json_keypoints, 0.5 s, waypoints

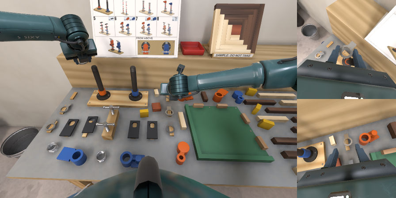R 575 -109 87, 68 -4 -73, -6 -100 -1, 54. L 630 291 229, 57 37 -74, 49 -87 -5, 41. Base. Head 0 44. Camera 111 0 488, 72 0 -69, 0 -100 0
{"right": {"points": [492.9, -104.4, 175.0, 577.1, -72.4, 87.6, 572.4, -145.8, 87.2]}, "left": {"points": [561.7, 247.3, 317.8, 645.0, 264.7, 227.8, 614.8, 317.6, 230.8]}, "base": [0.0, 0.0, 0.000], "head": [-0.001, 0.767]}

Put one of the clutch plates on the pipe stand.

{"right": {"points": [492.8, -104.6, 175.0, 577.0, -72.6, 87.6, 572.4, -146.0, 87.2]}, "left": {"points": [556.4, 217.2, 319.7, 638.7, 243.7, 232.1, 610.9, 290.8, 237.6]}, "base": [-0.1, -0.1, 0.000]}
